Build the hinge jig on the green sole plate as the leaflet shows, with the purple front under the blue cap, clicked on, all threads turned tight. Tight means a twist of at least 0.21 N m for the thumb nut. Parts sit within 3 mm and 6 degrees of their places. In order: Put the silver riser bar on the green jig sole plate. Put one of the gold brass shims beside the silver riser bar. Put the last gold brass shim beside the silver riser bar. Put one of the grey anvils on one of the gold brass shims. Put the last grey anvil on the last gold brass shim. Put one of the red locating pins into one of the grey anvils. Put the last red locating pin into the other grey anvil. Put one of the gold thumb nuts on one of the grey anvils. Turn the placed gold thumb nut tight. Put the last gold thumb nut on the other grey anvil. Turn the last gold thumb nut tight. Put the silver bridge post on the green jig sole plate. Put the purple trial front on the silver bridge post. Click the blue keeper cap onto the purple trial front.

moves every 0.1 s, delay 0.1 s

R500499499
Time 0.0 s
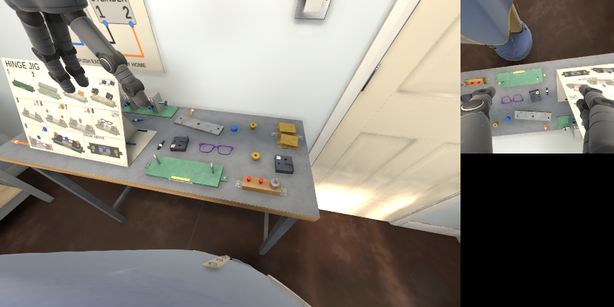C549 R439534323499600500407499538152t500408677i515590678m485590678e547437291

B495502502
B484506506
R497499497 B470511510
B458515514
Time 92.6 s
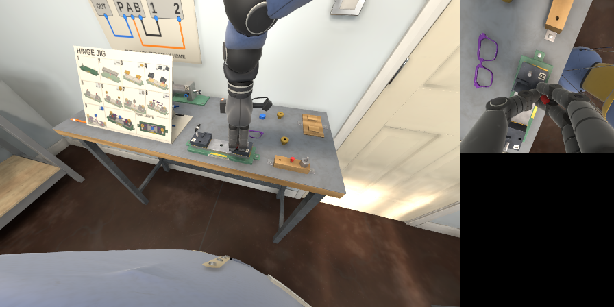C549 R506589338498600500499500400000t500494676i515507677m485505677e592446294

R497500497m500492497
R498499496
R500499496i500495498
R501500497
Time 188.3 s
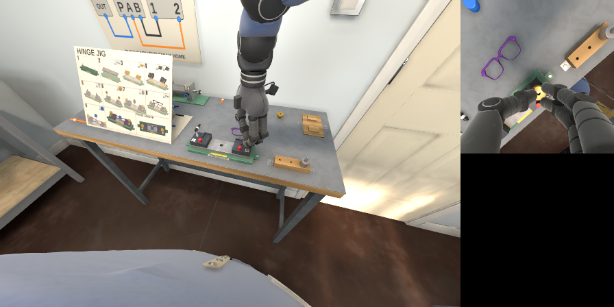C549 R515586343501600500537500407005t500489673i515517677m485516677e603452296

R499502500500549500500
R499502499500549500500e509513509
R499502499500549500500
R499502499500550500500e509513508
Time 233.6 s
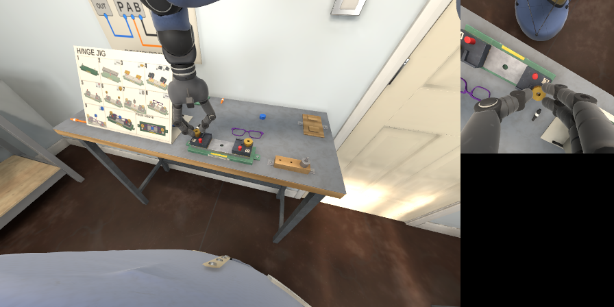C549 R471586354500600501400500491015t500481675i515517677m485520678e575479328

R498501498500547500500e499507504
R498500498500544500500e497494497
R499501498500541500500e495486492
R499501498501536500500e492476486
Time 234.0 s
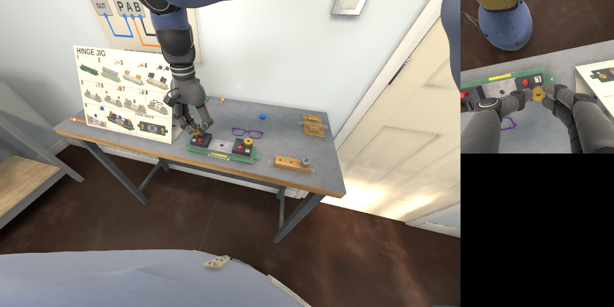C549 R471586354500600501418500558015t500481676i515517677m485519678e575480329

R499501499500525500500e493476485
R499501499500512500500
hold
R500501499
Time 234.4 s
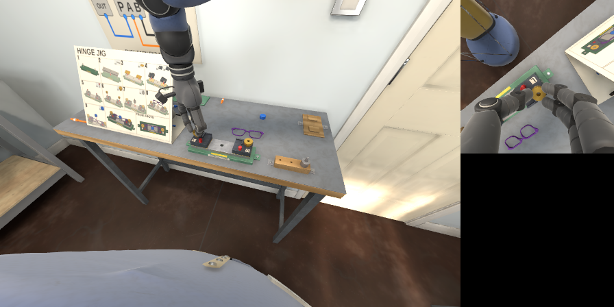C549 R471586354501600501446500584015t500481676i515517677m485520678e572472324

hold
Ri500499500m500497499
Rt500501500i500499500m500499500
Rt500498500i500501500m500501500
Rt500497500i500503500m500503500
R499500499t500495500i500504500m500504500
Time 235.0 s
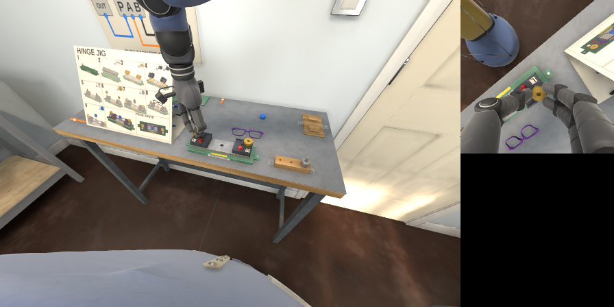C549 R471586354501600501446499584016t500480676i515518677m485521679e572472324

Rt500493500i500507500m500506500
Ri500508501m500506500
Rt500496501m500503500
hold
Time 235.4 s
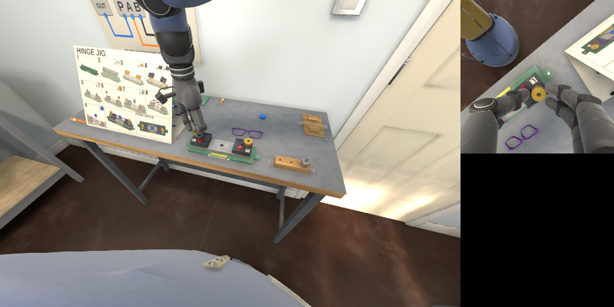C549 R471586354501600501446500584030t500473676i515525678m485527678e572472324

Ri500501500
hold
R500498499
R500497499500494500500
R500496500500483500500
R500497500500470500500e497489492
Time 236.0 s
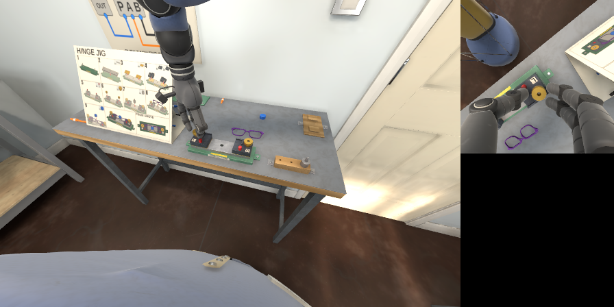C549 R471585354501600501443500582032t500472677i515527678m485527678e572471324

R500498500500459500500
R499499500500453500500
R500500500499452499500e494486490
R500499500499451499500
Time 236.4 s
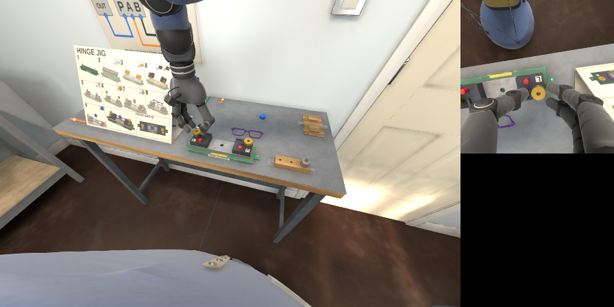C549 R471585354500600501408500539032t500472677i515527678m485527678e571466320

R499499500500450500500e494485488
R500499501500451500500
R500499500500451500500e493485488
R499499500499451500500
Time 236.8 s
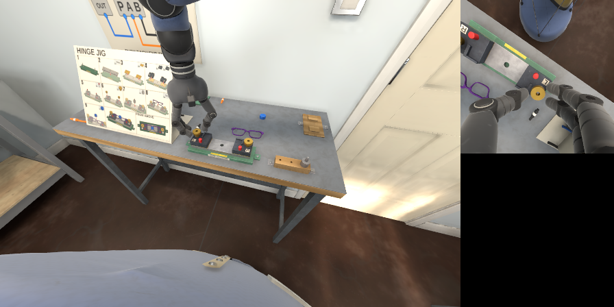C549 R471585355500600501406501466032t500472677i515527678m485527678e567459315

R499499500499451500500e491486487
R499499501500451500500
R498498500500450500500e489486486
R498499499499449500500
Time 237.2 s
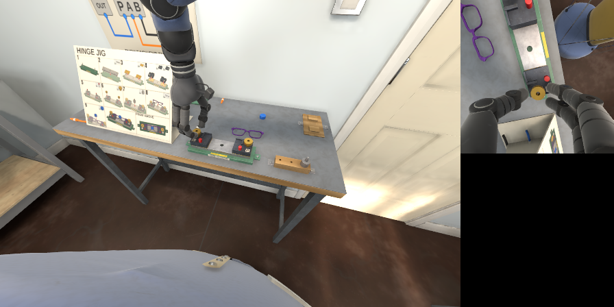C549 R471585355500600500453500412032t500472677i515527678m485527678e563452309

R498500499499449500500e487486486
R499499500500449500500
R499499500500449500500e485486484
R499499499499449500500
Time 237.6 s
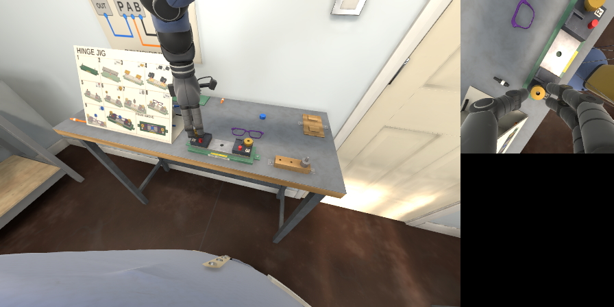C549 R471585355500600500528500404032t500472677i515527678m485527678e556446302

R499499499499448500500e484487484
R499499499500449501500
R499499498500450501500e483488483
R499499498500453500500e491495492
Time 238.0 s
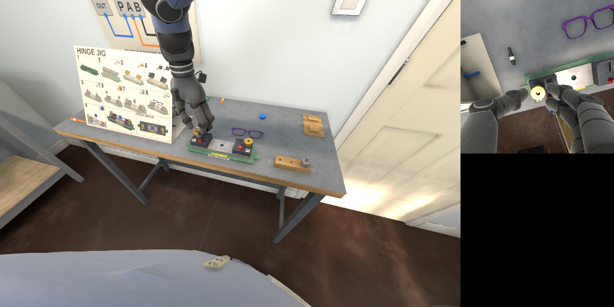C549 R470585355501600500587499451032t500472677i515527678m485527678e549440295

R499498498500456500500e499500500
R499499499499458500500e506504506
R500499499499459500500
R500499499500459500500e502502502
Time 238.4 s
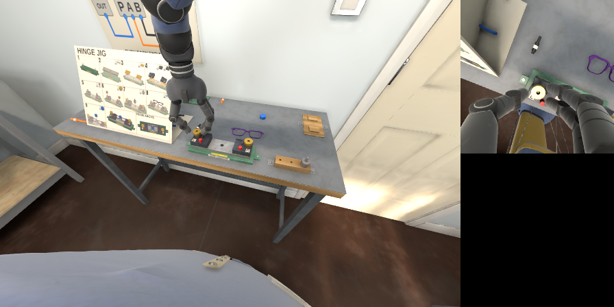C549 R470585355501600500599499517032t500472677i515527678m485527678e547439293

R499498498500458500500e501500501
R500500498500458500500e497499498
R500500498500459500500e499500500
R500499498499459500500e499500500
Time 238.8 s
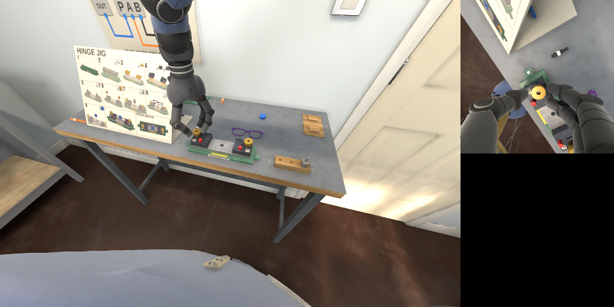C549 R470585354501600500569499572032t500472677i515527678m485527678e546438292

R501499499499458499500e497499498
R500501499500462500500e499501500
R500503499500467500500e507505508
R500502499500477500500e509507512
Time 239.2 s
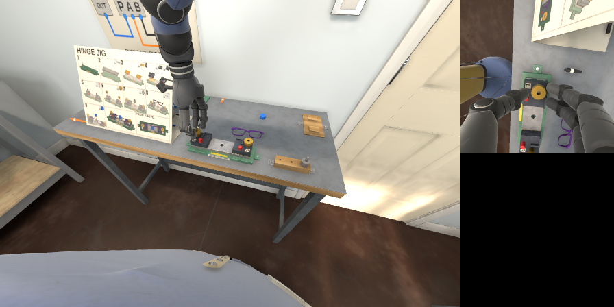C549 R470585354501600500516499599032t500472677i515527678m485527678e545438291

R500501499500490500500
hold
hold
hold
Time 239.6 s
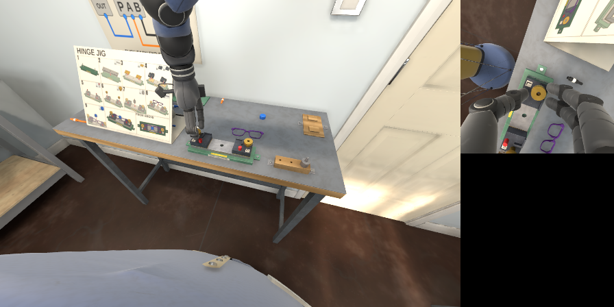C549 R471586354501600501495499600032t500472677i515527678m485527678e548440294

hold
hold
R500500500
hold
hold
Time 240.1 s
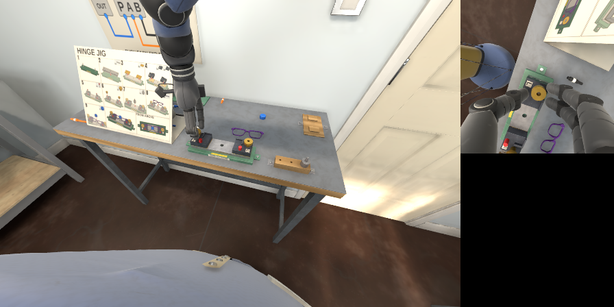C549 R471586354501600501496499600032t500472677i515527678m485527678e548440294

Rt500501500m500498500
R499500499t500505500i500495500m500494500
hold
Rt500505500m500494500
R500499499500501500500t500505500i500495500m500494500
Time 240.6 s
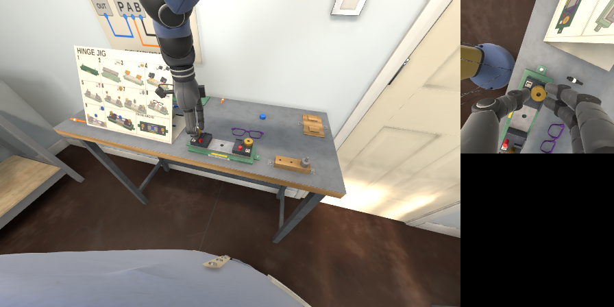C549 R471587354501600501496499600024t500476677i515523678m485522678e548440294

Rt500501500i500495500m500494500
Rt500505498i500497499m500495498
Rt500516493i500488495m500487494
R499499499500503500500t500527487i500481491m500479490
R499499499500514500500t500530486i500478491m500477490
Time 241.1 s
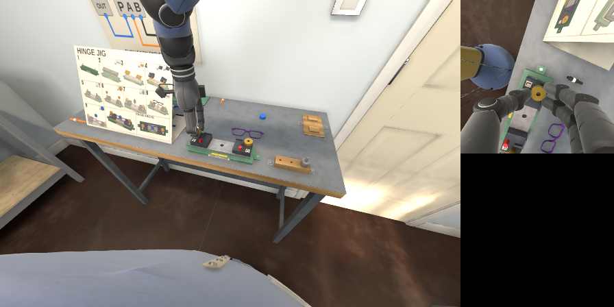C549 R471587354501600501497499600019t500478676i515521678m485519678e548440294

R499499499500527500500t500529486m500477490
R499498500501539500500
R499499500501548500500
R499499500501552500500
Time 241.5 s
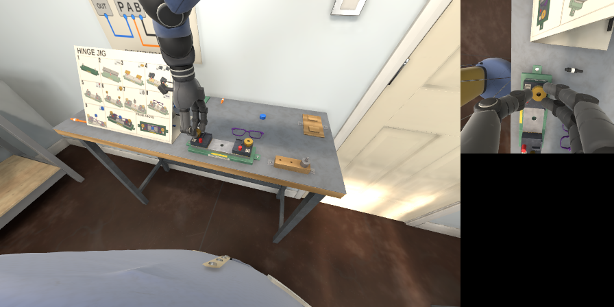C549 R470587354501600500533500594016t500480676i515520677m485519678e552443298

R499499501500552500500
R499499501500552500500
R499499501501551499500e511515515
R500499500501550499500
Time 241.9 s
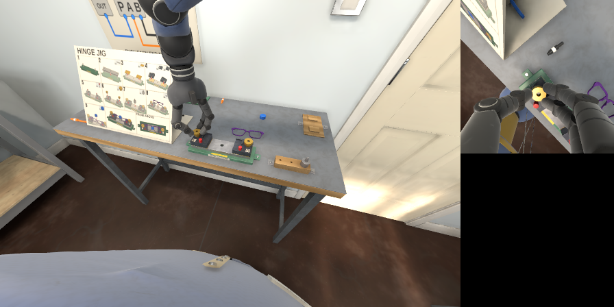C549 R470587354500600499590500544016t500480676i515520677m485519678e559450307

R500499500501550499500
R500499500501550500500e511516515
R501499500500550500500
R501499500500550500500
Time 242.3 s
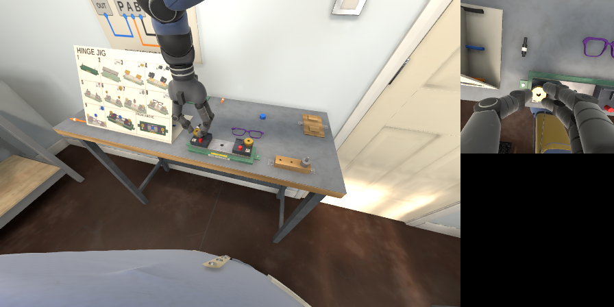C549 R470586355500600500595500470016t500480676i515519677m485519678e564457313

R501499500500550499500e508516513
R501499499500550499500
R501501498500550499500t500522489i500483493m500478491
R500503499500550500500e506518513
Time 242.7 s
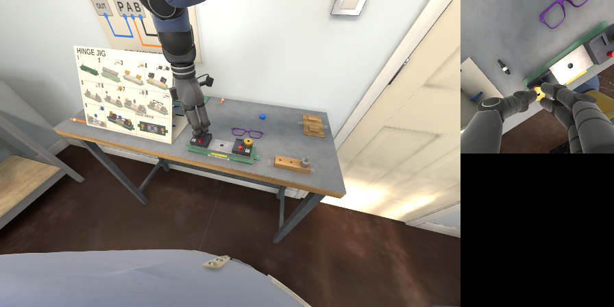C549 R471586355499600500549500413004t500489672i515515676m485516677e569464319

R500502499500550500500t500519490i500483492m500479491
R500502499500549499500
R500502499500548499500
R500502499500548500500e505516511
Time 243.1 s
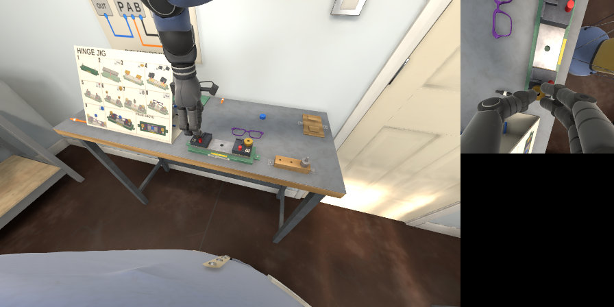C549 R471586355499600500477500403004t500488672i515515676m485516677e572470323

R500502499500548500500
R500502499500548500500
R500502499500548500500e504516509
R500502498500548500500
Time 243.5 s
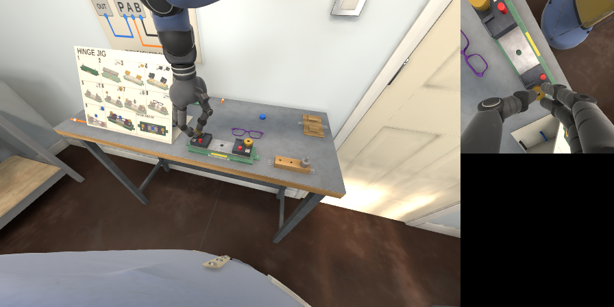C549 R471586355500600501418500442005t500488672i515515676m485516677e575477328

R500502498500547500500
R500502498500545500500e501513507
R500502498500542499500e497496498
R500502498500538499500e493477487
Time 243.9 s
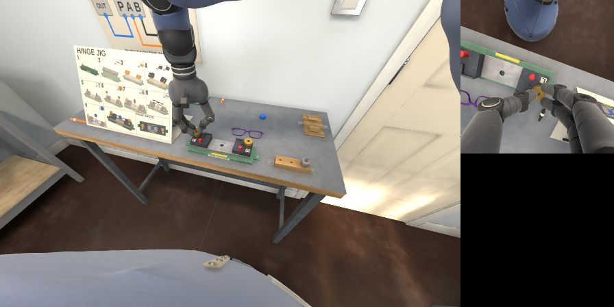C549 R471586354500600501400499508005t500488672i515515676m485516677e576482330

R500502498501530500500e492472483
R500503498501517500500
R500503499e499496498
hold
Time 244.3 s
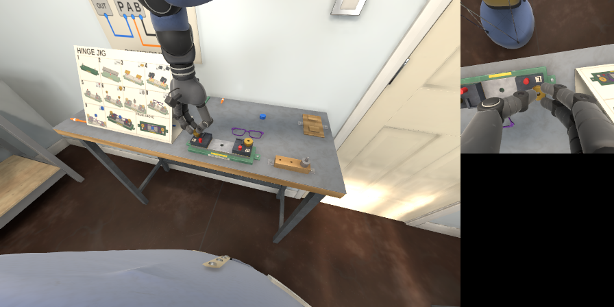C549 R471585354500600501412500547005t500488673i515515676m485517677e573473325

hold
Rt500518491i500484493m500479491
Rt500508496i500492496m500488495
Rt500492502i500505500m500502499
Rt500483504i500512502m500510501
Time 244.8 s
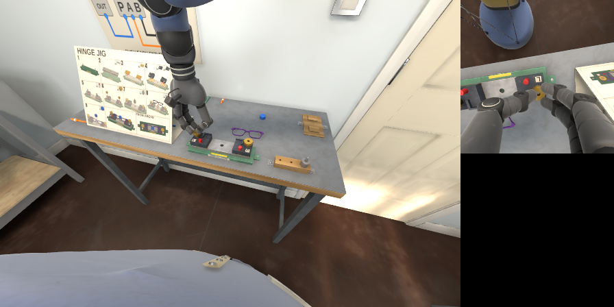C549 R471586354500600501412500548005t500488673i515515676m485517677e573473325

Rt500481504i500513502m500512501
Rt500479505m500512501
Rt500486504i500504501m500505501
R499499499500500500500t500498501m500501500
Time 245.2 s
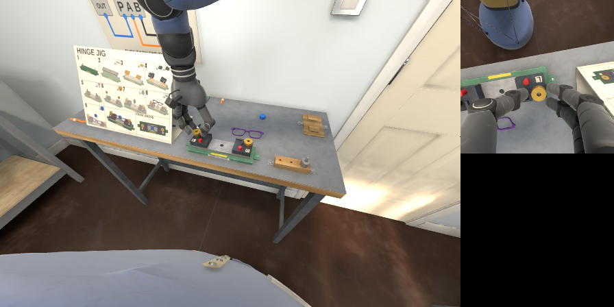C549 R471587354500600501413500549036t500469676i515527678m485528678e573473325

Rt500503500m500499500
hold
Rm500499500
hold
hold
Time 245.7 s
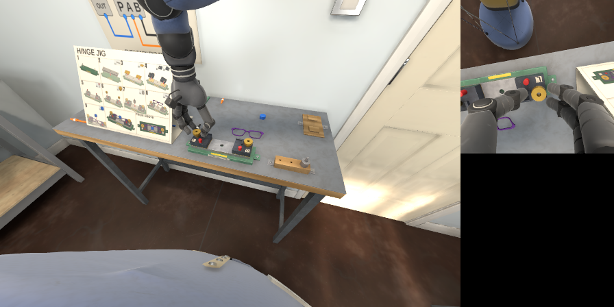C549 R471587354500600501413500549035t500470677i515528678m485528678e573473325

R500489499t500498500i500503500m500503500
R503480498e502480485
R515479494500499500500e511471476
R529483489500498500500t500499500i500501500m500501500e526478478
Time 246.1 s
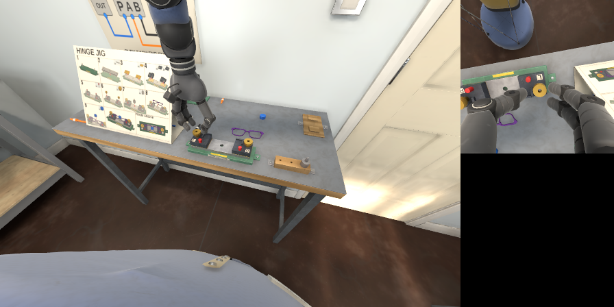C549 R473582354500600501413500549038t500469677i515530678m485530678e573469322

R541489486500497500500e540490483
R547496485499496500500e546497485
R549499485499496500500e547500484
R548499484499497500500e547500482
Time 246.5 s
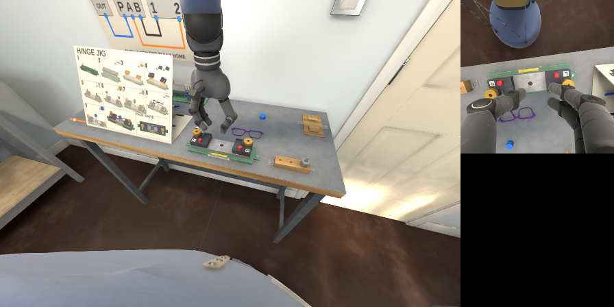C549 R490578348500600501410499544040t500468677i515531678m485531678e588462313

R547499483499497499500
R547499484500496499500
R547499485500496499500e544501476
R548499484499497499500e543501474
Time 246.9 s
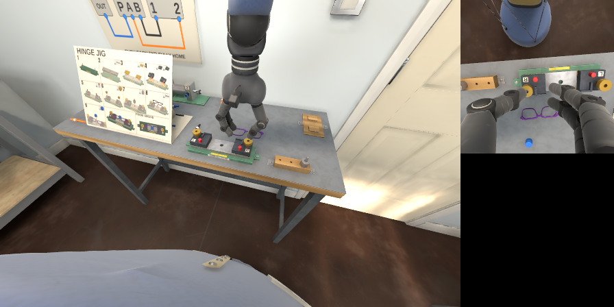C549 R511578341499600502408499539040t500468677i515531678m485531678e608462304

R548498484499497499500e542502472
R548499484499496499500e542504471
R547499484499496499500e541505469
R547499484499497499500e540506467
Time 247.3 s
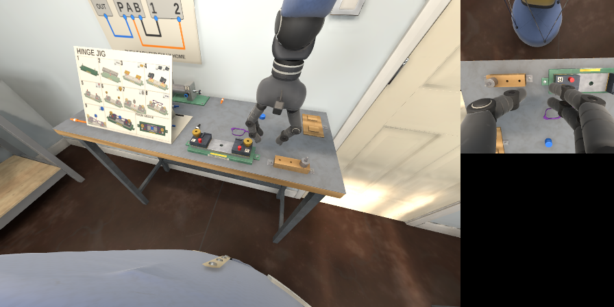C549 R533578334500600501406499534040t500468677i515531678m485531678e627463291

R547499484499497499500e539507465
R546499485500497499500e537508465
R541500486500497499500e533509468
R534503489499497499500e526510475
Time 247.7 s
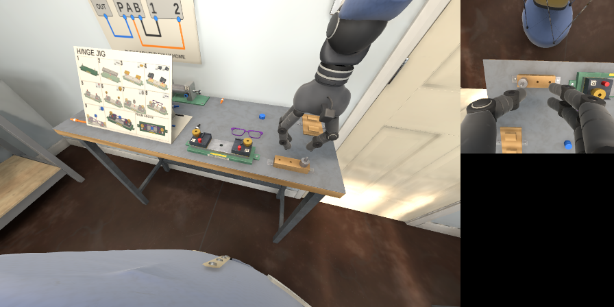C549 R553578328499600501405499530040t500468677i515531678m485531678e644466276

R521510493
R508513497
R501509499
hold
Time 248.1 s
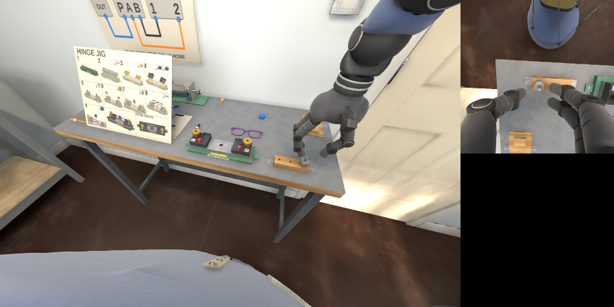C549 R561583325500600500404500528040t500468677i515531678m485531678e652470270

hold
hold
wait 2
R498499500
hold
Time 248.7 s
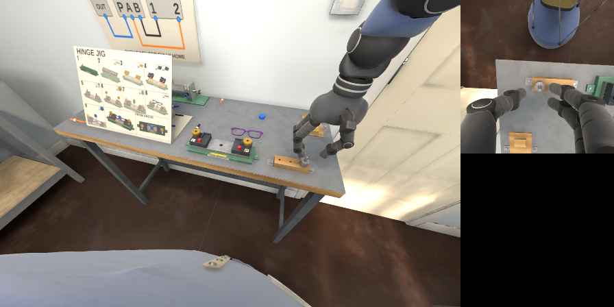C549 R561583325500600500404500528040t500468677i515531678m485531678e652471270

R498498500
hold
hold
hold
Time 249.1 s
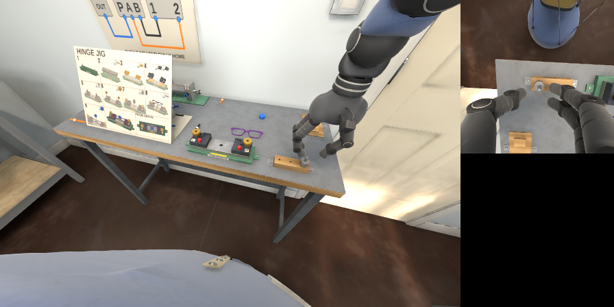C549 R561583325500600500404500528040t500468677i515531678m485531678e652470270

R498507499501499500500
R498514499
R498517499
R498516500
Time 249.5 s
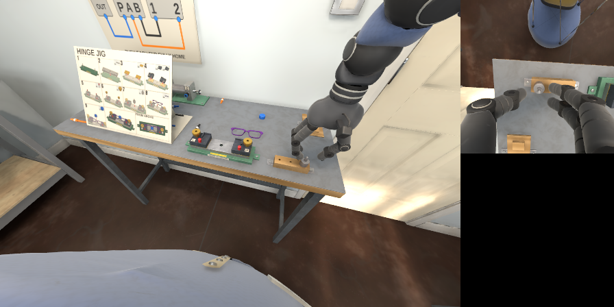C549 R561587325500600501404500527040t500468677i515531678m485531678e652472272

R498513500e501506506
R498509499e501504503
R499507499
R500507499
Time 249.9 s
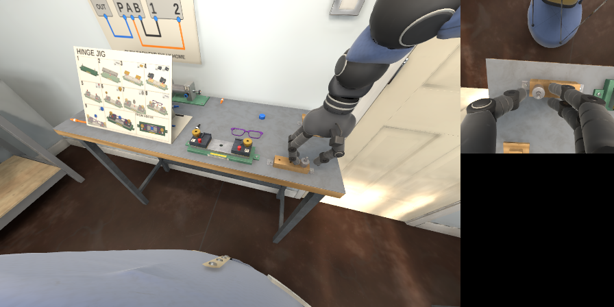C549 R561593325500600501404500527040t500468677i515531678m485531678e652475275

hold
hold
hold
R498499499
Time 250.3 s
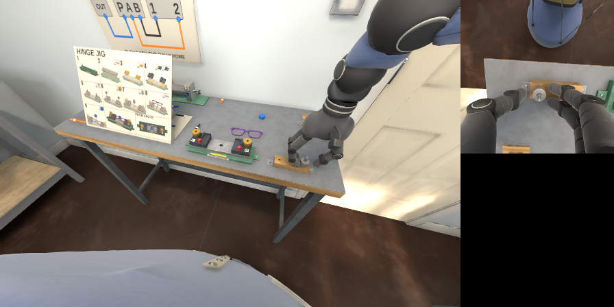C549 R561594325500600501404500527040t500468677i515531678m485531678e653476276

Rt500505500i500495500m500496500
Rt500506500i500494500m500495500
R499499500m500495500
Rt500506500i500494500m500495500
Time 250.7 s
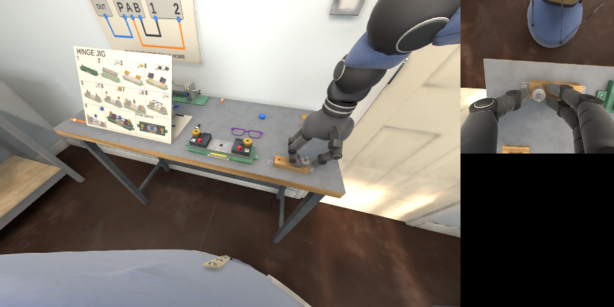C549 R561594325500600501404500527031t500473677i515527678m485527678e653476276

Rt500506500i500494500m500495500
Rt500506500i500494500m500495500
Rt500506500i500494500m500495500
Rt500506500i500494500m500495500
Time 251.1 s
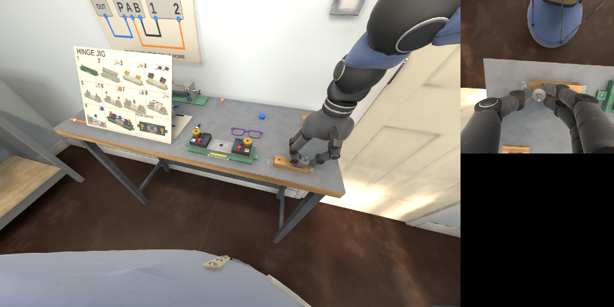C549 R561594325500600501404500527019t500479677i515520678m485522678e653476276

Rt500501500i500499500m500495500
Rt500502499i500498499m500499500
Rt500507497i500494497m500497498
Rt500512496i500491497m500494498
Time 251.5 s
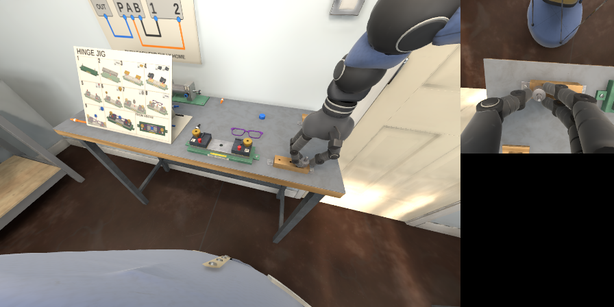C549 R561594325500600501404500527017t500480677i515519679m485519679e653476276

Rt500511496m500494498
hold
R499498499t500509497m500494498
R499494499
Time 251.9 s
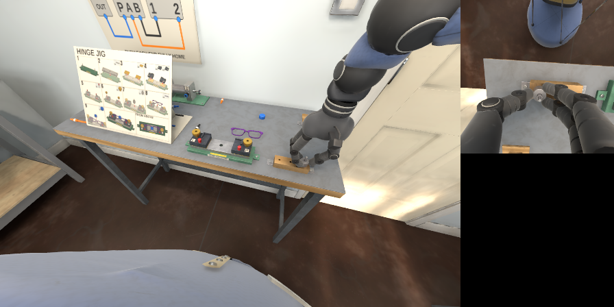C549 R561594325500600501404500527014t500482677i515519679m485519678e653476276

R498488500
R498482500
R499479499
R499479499t500510496i500491497m500493498
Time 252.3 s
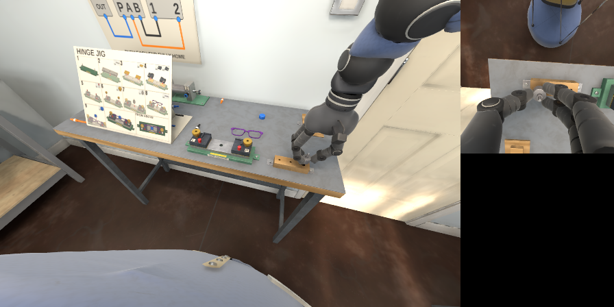C549 R561589325500600501404500527014t500482677i515519679m485519678e652474274

R498481500t500511495i500490496m500492497
R498489500t500512495i500489496m500491497e498494495
hold
hold
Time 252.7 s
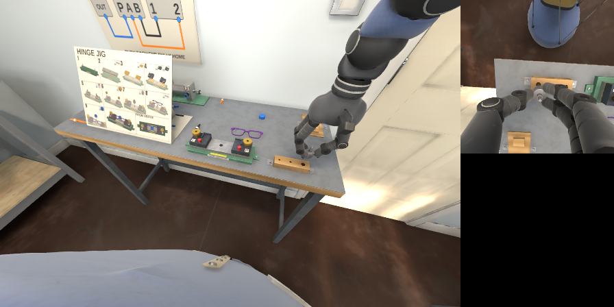C549 R561583325500600501404500527014t500482677i515519678m485519678e652471271

hold
R499498499
hold
hold
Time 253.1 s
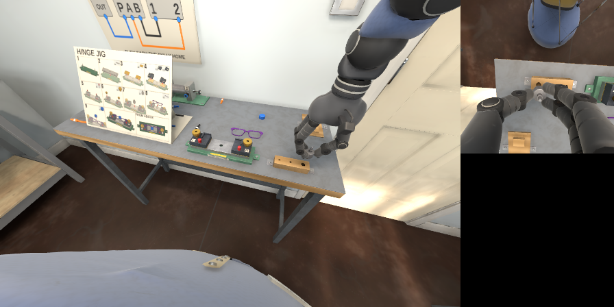C549 R561583325500600501404500527014t500482677i515519678m485519678e652470271

R499498499
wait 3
R496489500500498499500
R490481502500495500500
R476483507500488500500
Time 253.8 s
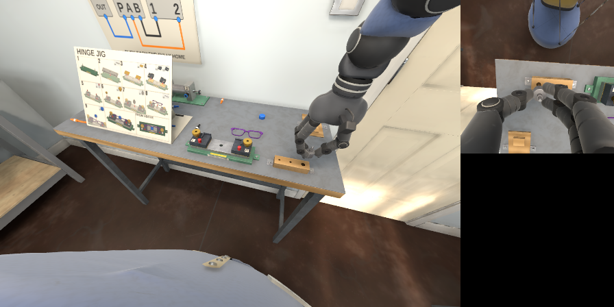C549 R560582325500600501403500526014t500482677i515519678m485519678e651469270

R463491512500481500500e474490523
R453497516500476500500e466490531
R449499517500473501500e464492533
R448499516500472501500e463493533
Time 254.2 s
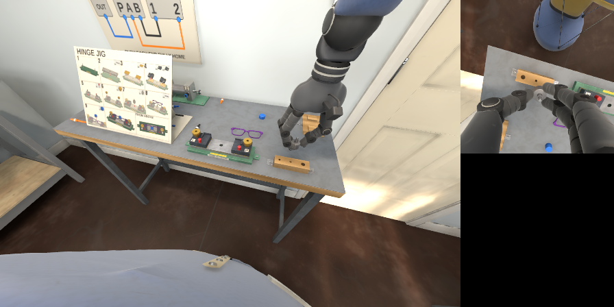C549 R547577330500600501400500500014t500482677i515519678m485519678e640464279

R448498516500472501500e462495532
R449499516500472501500e461496530
R448499517500472501500e459496528
R448499517500472501500e458496526
